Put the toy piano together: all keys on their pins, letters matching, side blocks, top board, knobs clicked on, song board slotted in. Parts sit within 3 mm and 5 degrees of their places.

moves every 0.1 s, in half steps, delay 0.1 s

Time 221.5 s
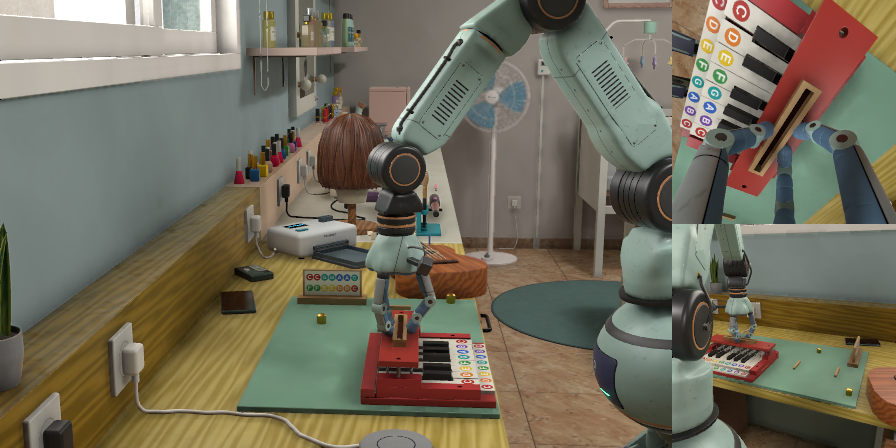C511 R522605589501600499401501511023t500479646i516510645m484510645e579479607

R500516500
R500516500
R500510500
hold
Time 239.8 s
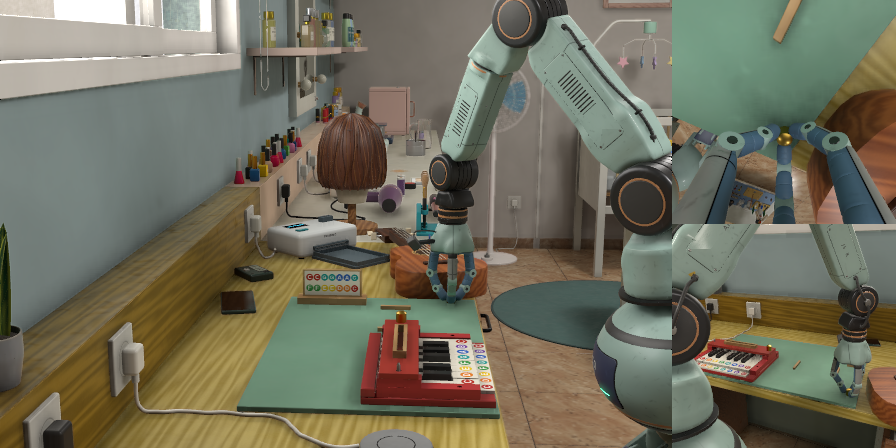C511 R558621688500600500510500600014t500486647i513508648m486508647e584484650

Rt500514492i482490488m518490488
Ri483490489m518491489
Rm517491490
Rt500513493
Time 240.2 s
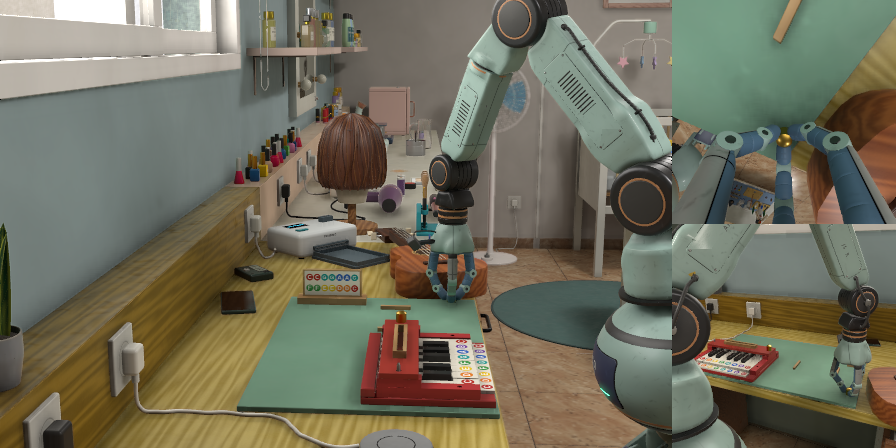C511 R558621688500600500510500600012t500487646i512507646m487507645e584484650

hold
hold
R498482496
R495460487
R488432455
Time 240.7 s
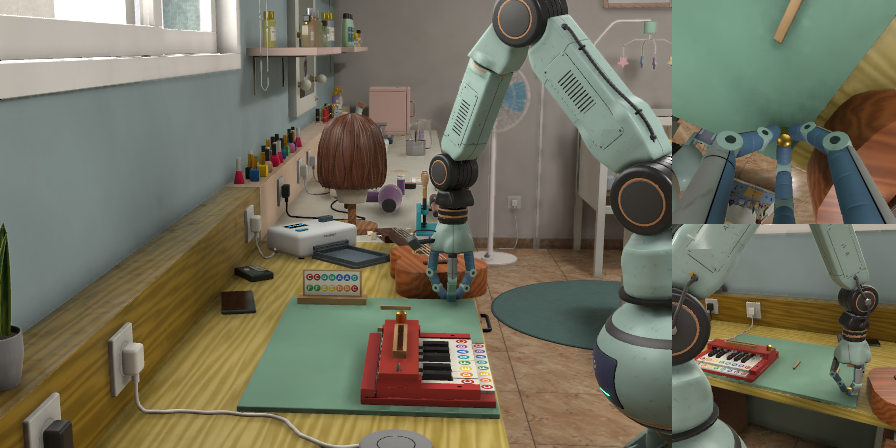C511 R558619688500600500509500600012t500487646i512507646m487507645e585483649

R478414423
R470424398
R466450387
R464476383
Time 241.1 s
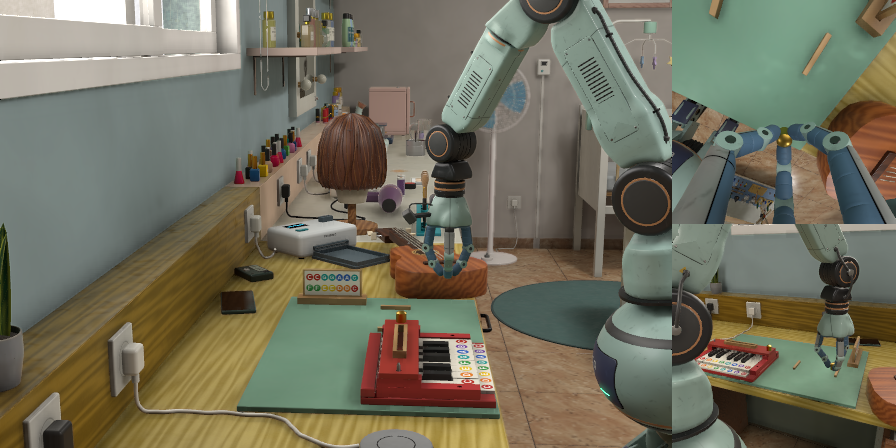C511 R553603673500600501509499600012t500487646i512507646m487507645e593473633

R465494381
R466500382
R463500382
R464502379
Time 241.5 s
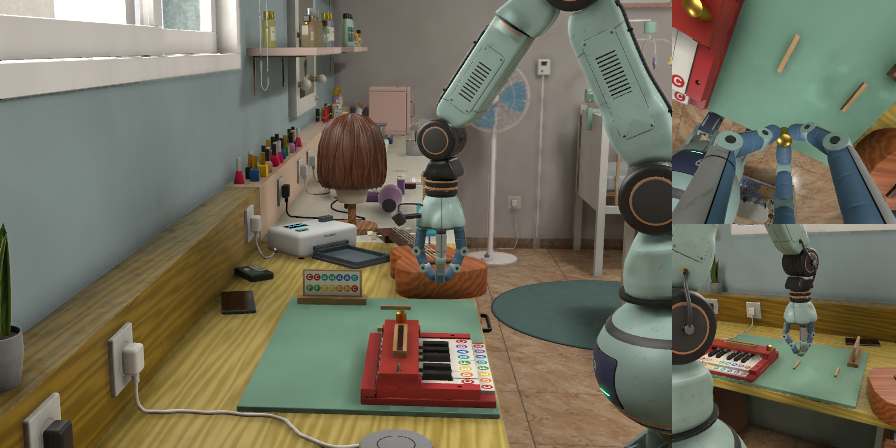C511 R546600647500600501509499600012t500487646i512507646m487507645e596470623

R464502379
R465502381
R464502379
R462502380
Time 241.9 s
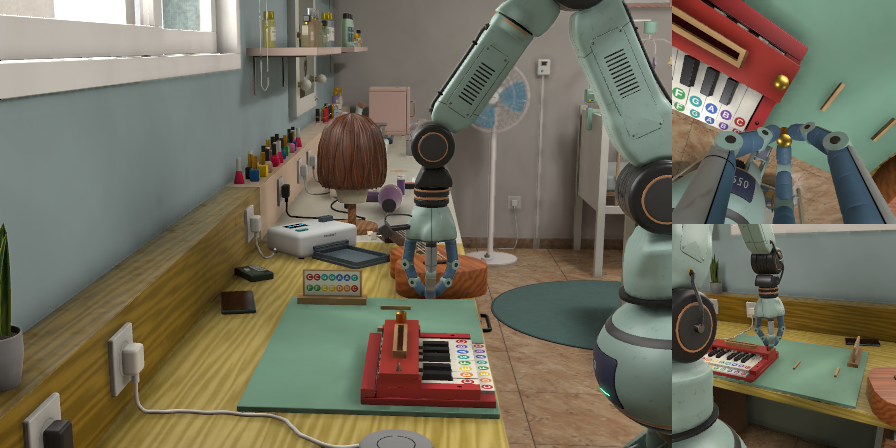C511 R539600621500600501509498600012t500487646i512507646m487507645e594471617

R462502380496500500500
R464502379
R465502381497500499500
R465502381
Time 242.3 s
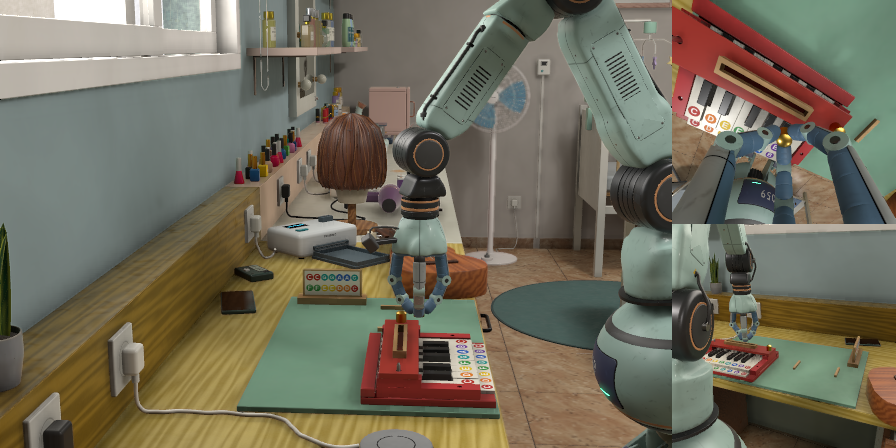C511 R531600595500600501509499600012t500487646i512507646m487507645e588474610

R463502382
R466502387
R472504402
R481510433
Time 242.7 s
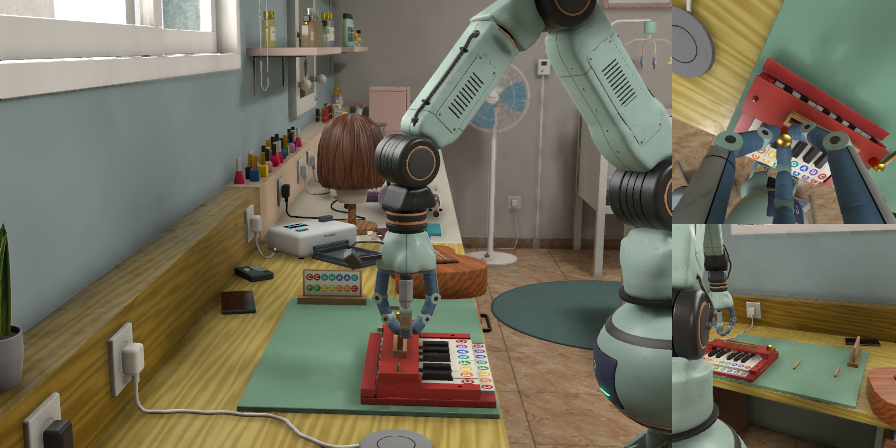C511 R524600570501600501509499600012t500487646i512507646m487507645e580479600

R488516464
R495512487
hold
hold
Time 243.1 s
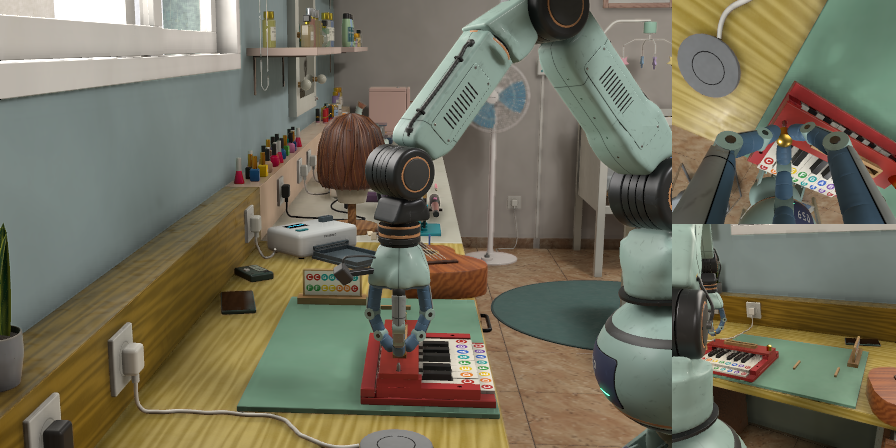C511 R521603560501600500510500600012t500487646i512507646m487507645e577483595

hold
hold
hold
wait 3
R498508501501500502500
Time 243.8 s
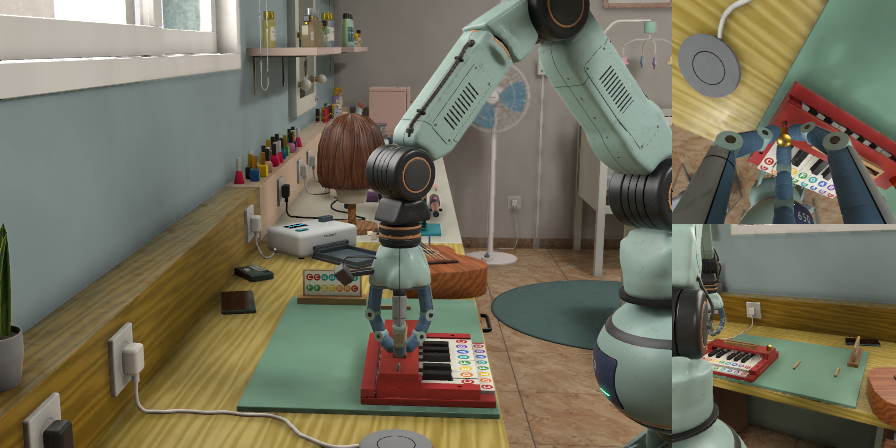C511 R521603560501600500509500600012t500487646i512507646m487507645e577483595

R498514501500500504500
R498512501
R500508500501500502500
R500508500
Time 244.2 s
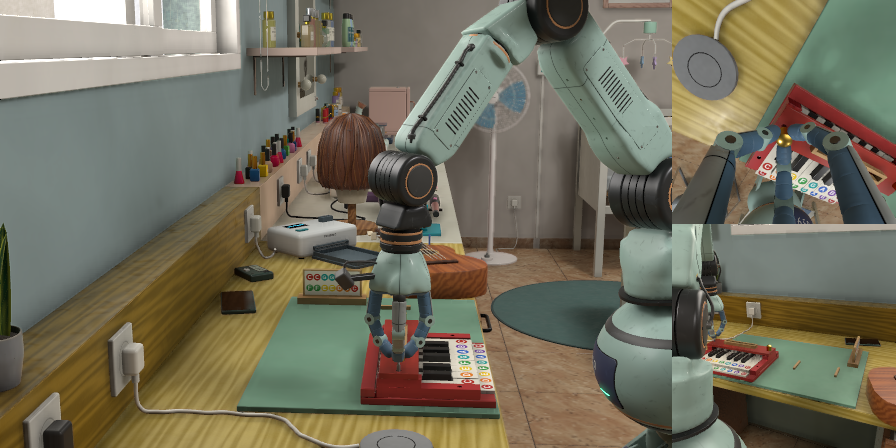C511 R520605560499600500509500600012t500487646i512507646m487507645e576483594

R500508500
R500508500
R500508500
R500506500
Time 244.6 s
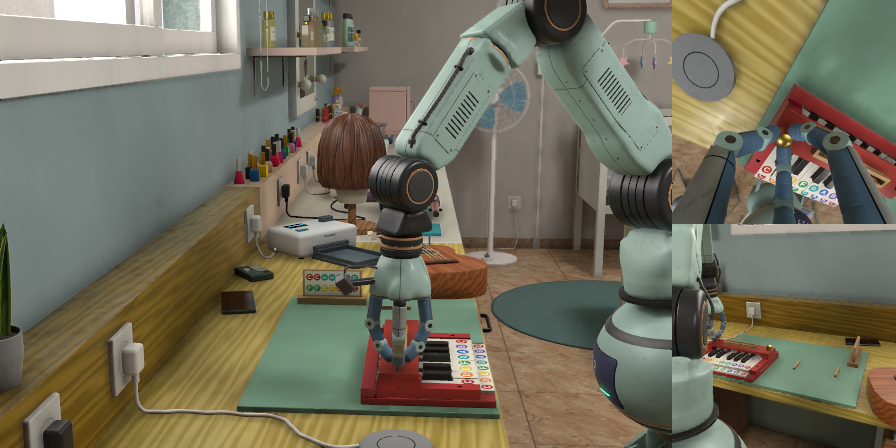C511 R520607560498600500509500600012t500487646i512507646m487507645e575484594

hold
hold
hold
R500502500t500522487i473484479m527484480
R500504500t500532477i463478463m537478464
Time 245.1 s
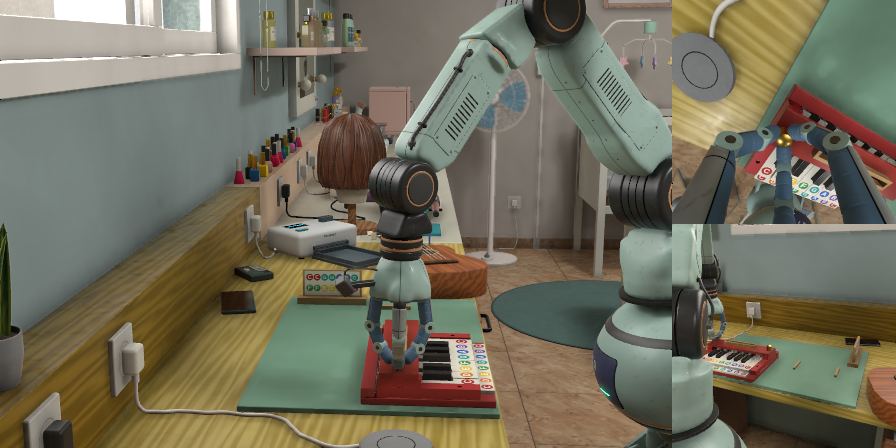C511 R520607560498600500509500600012t500487646i512506646m487507645e575485594

R500506500t500532476i462478462m538478463
R500508500
R500510500
R500512500
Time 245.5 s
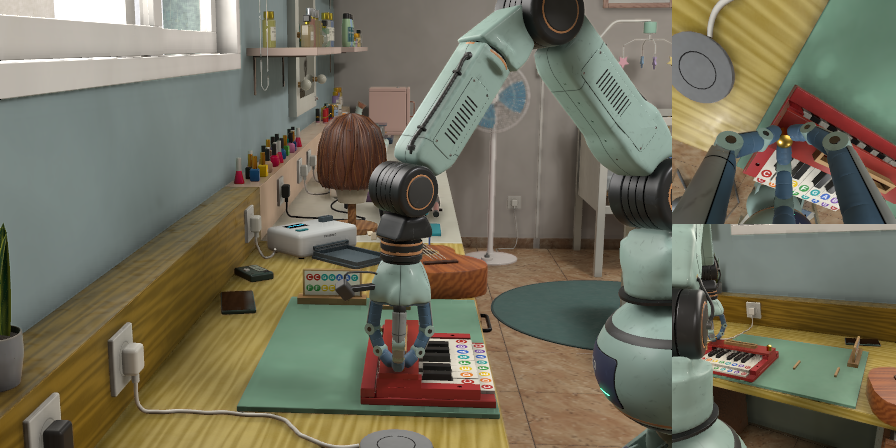C511 R520609560498600500509500600010t500488645i511506645m488507645e574485593

R501516502
R499520503
R500526500
R500530500
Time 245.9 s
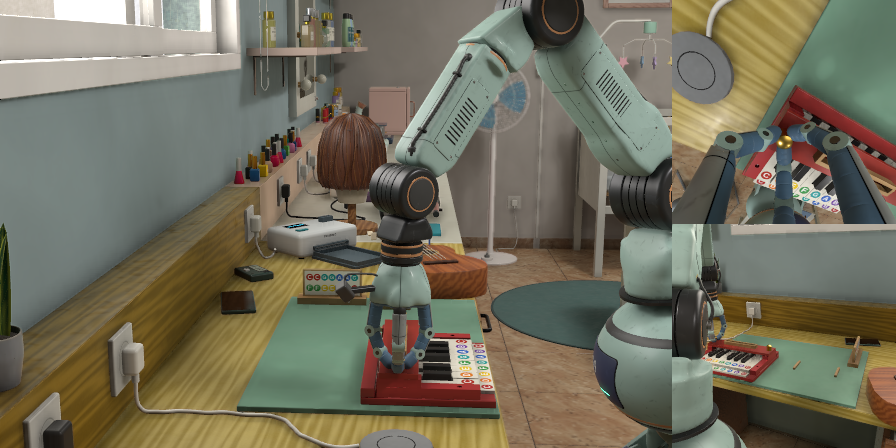C511 R520609560498600500509500600010t500488645i511506645m488507644e574485593

hold
hold
R501520502
R501512502
R501508502
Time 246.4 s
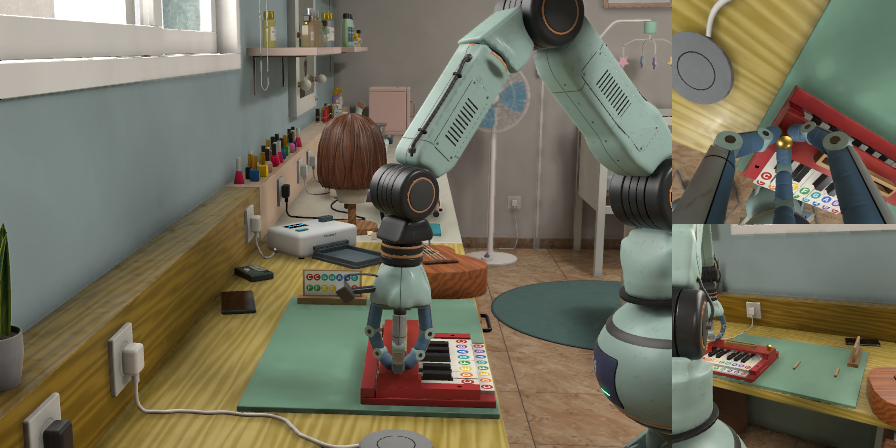C511 R520609560498600500509500600010t500488644i511506645m488507644e574486593

R501502502
R500500500
R498498501
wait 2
Rt500517490i478487484m522487485
Rt500499500i499500500m501500500
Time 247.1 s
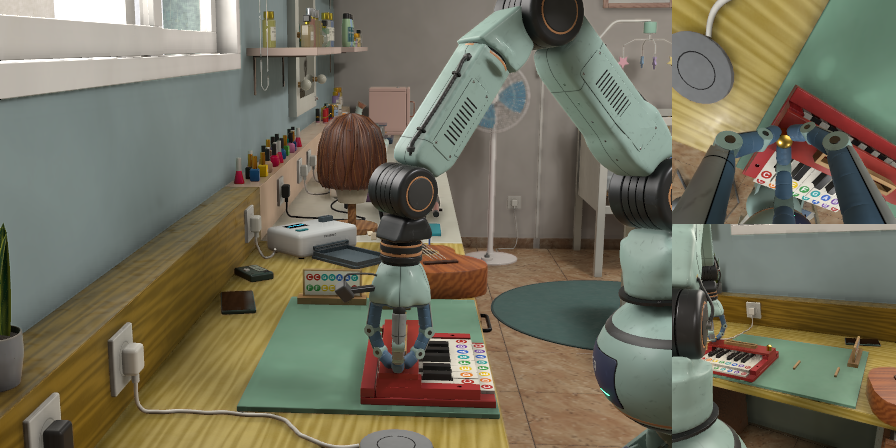C511 R520609560498600501509500600010t500488645i511506645m488507645e574485593

Rt500498500i502501500m499501500
R500500500t500497500i503502500m497502500
Rt500497499i503502499
Ri502501500
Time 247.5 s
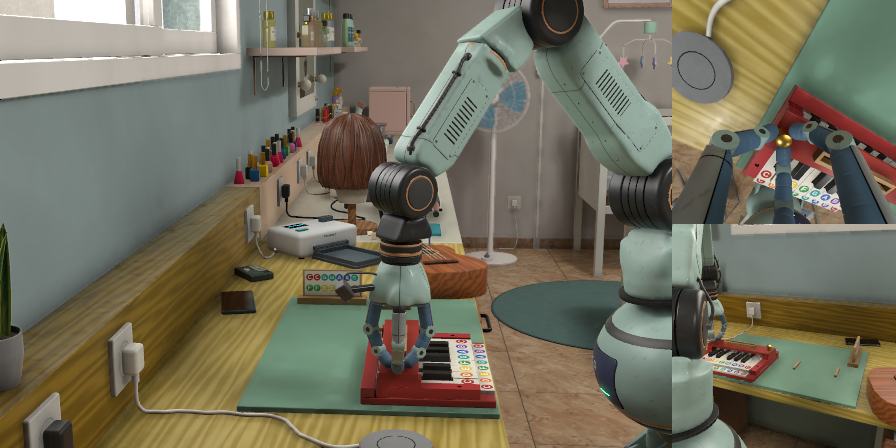C511 R520609560498600501509500600017t500484645i514508645m485508645e574485593

Rt500499500i502501500
Rt500498501i503502501m498501501
R500498500t500497502m498502501
R500494500t500497501m498502501
R500490500i502501501
R500490500t500498501
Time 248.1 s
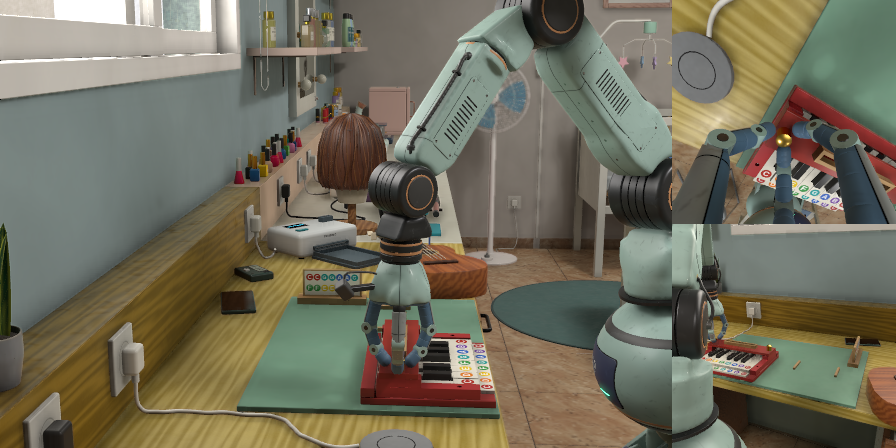C511 R520608560498600500509500600025t500480646i518510646m482510646e575485593

R500492500m499500500
hold
hold
hold
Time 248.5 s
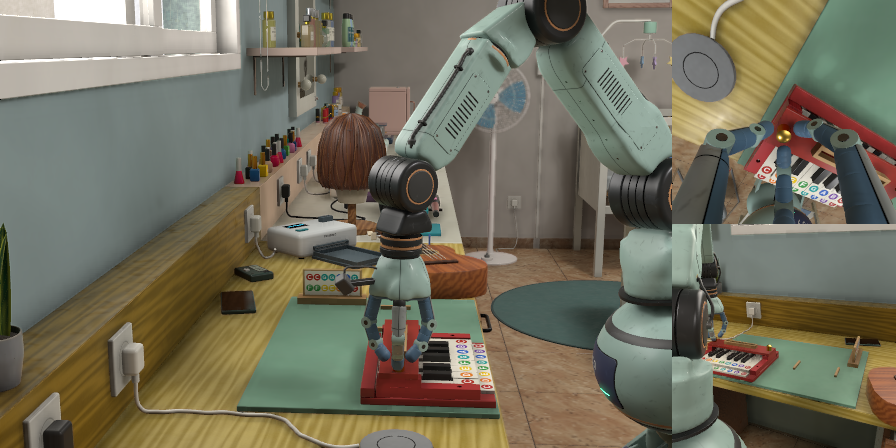C511 R520607560498600500509500600027t500478647i519510647m481511646e575484594

R500482504t500501499i499500500
R499466516
R493464547t500501500
R486474577
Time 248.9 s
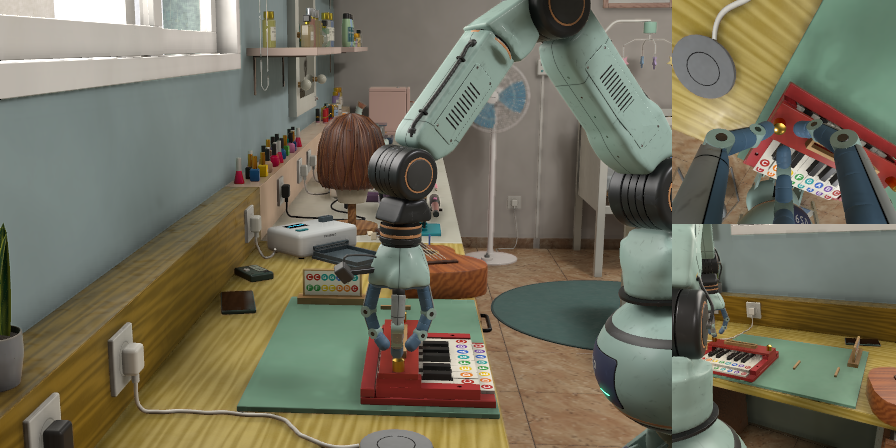C511 R520602563498600500509500600027t500479646i518510647m481510646e577482595

R482486604m501500500
R481496616
R480498623
R480500621
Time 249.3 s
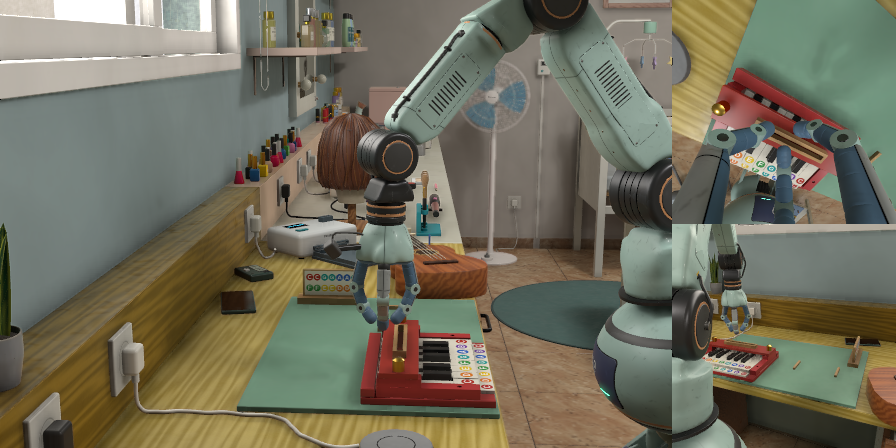C511 R516599586498600500509500600026t500479647i518510647m482510646e579479605

R480500621502502499500
R480500621
R480500623
R481500620
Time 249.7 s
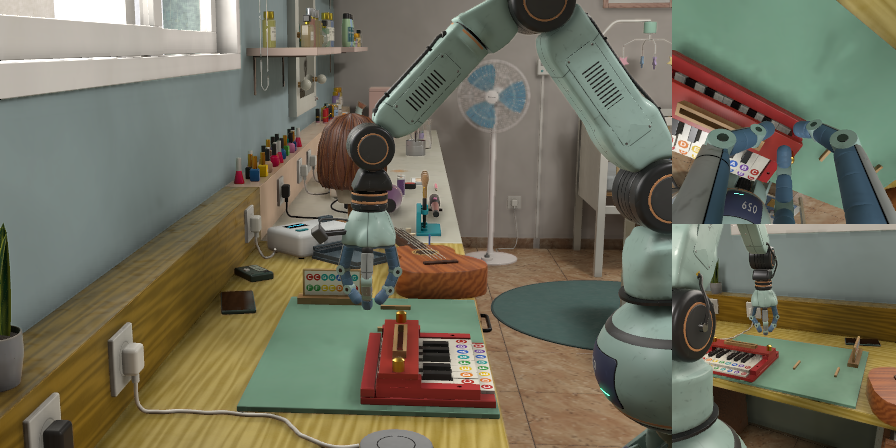C511 R511599613499600500510500599026t500479647i518510647m482510646e578479614

R480500618
R480500621502500499500
R479500624
R480502621
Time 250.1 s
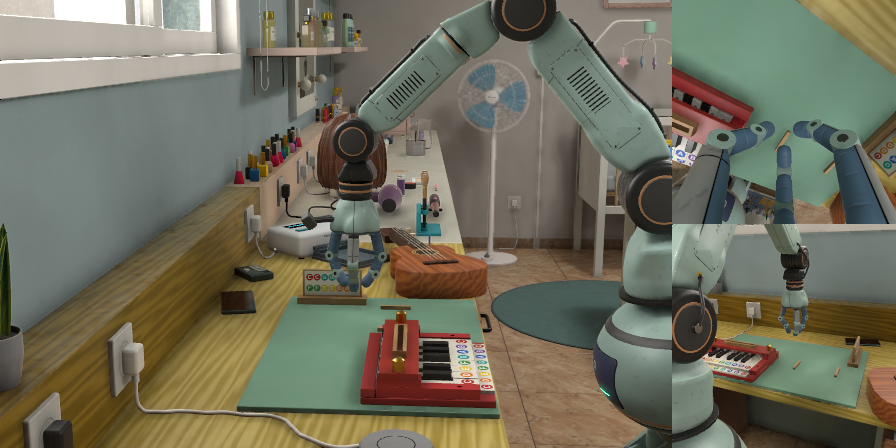C511 R507599639500600500510500599026t500479647i518510647m482510646e575482623

R480500618
R480500621
R481500620
R480500618502500499500
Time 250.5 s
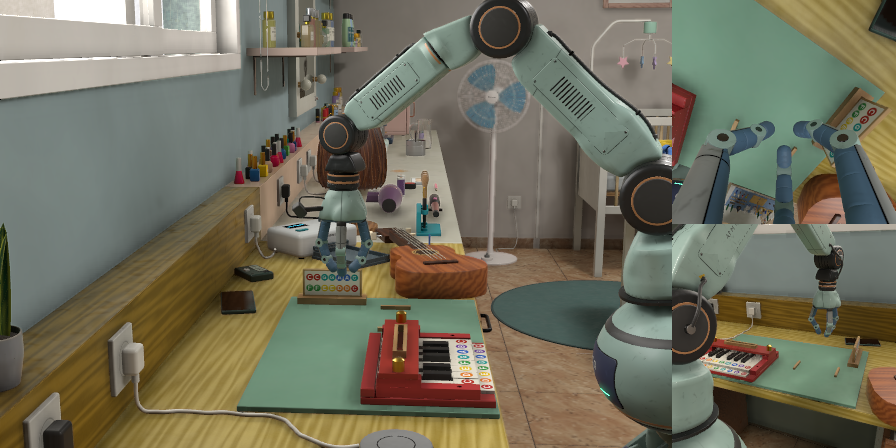C511 R502599666500600500510500599026t500479647i518510647m482510646e570489634

R482500613
R483504601
R488510567
R493516535
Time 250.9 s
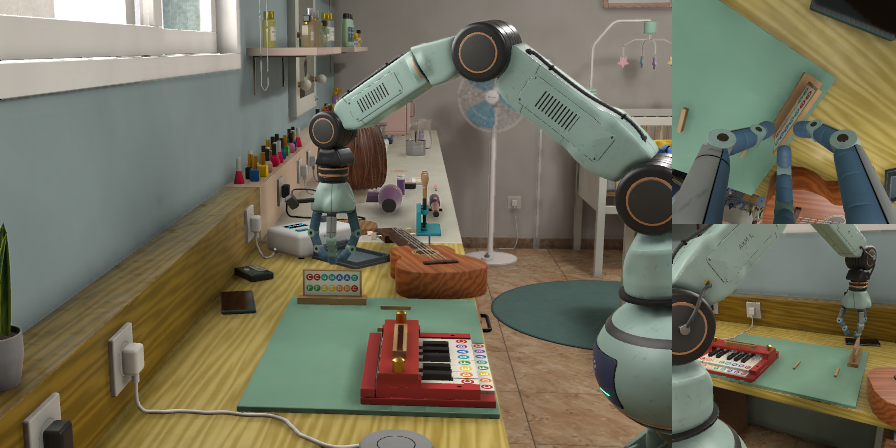C511 R498600689500600500510500599026t500479647i518510647m482510646e565499646

R499512512
hold
hold
hold
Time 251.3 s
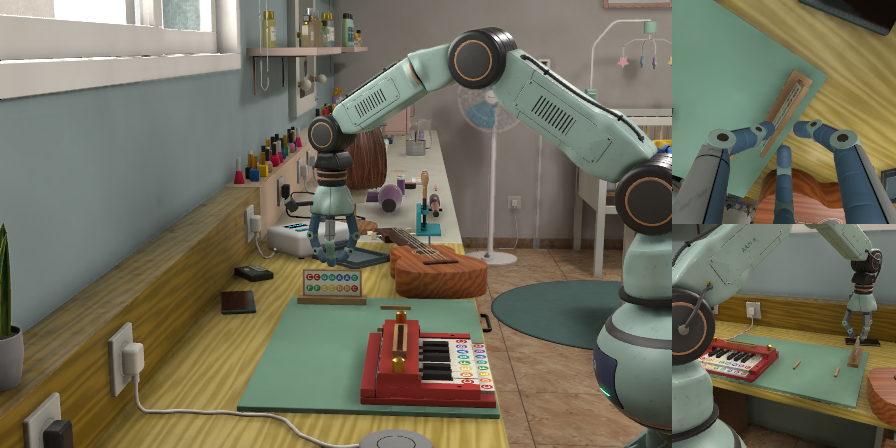C511 R498602692500600500510500599026t500479647i518510647m482510646e564502649

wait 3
R498508501
R499516503
R501524502
R501526502500498500500
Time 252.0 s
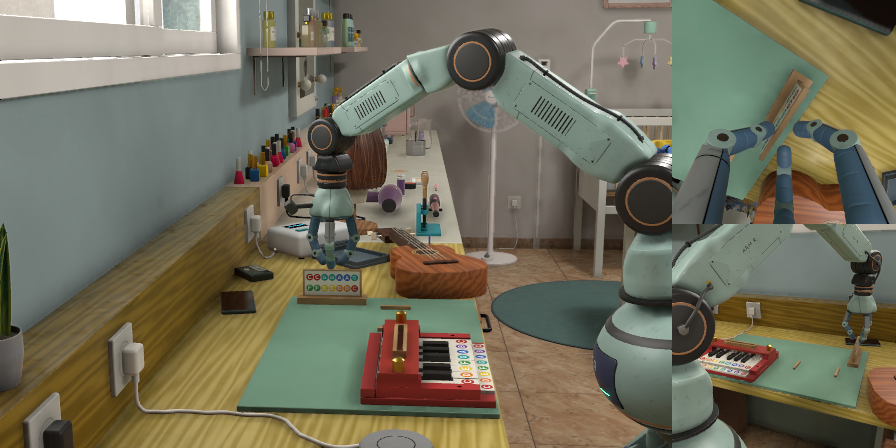C511 R498604692500600500510500599026t500479647i518510647m482510646e564503650

R500524500
R500520500
R500514500
R500506500
